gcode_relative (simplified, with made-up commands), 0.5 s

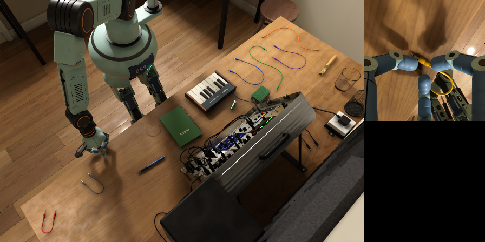R 284 -391 13, 13 -2 -99, -98 11 -13, 21, tips 0 -18 133, 16 9 133, -16 9 133. Base. Camera 891 -425 1099, -39 31 -87, 66 75 -3

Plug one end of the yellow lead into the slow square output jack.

G91 G1 X0.9 Y-0.4 Z-8.4 A0.0 B0.0 C0.0 S21.0
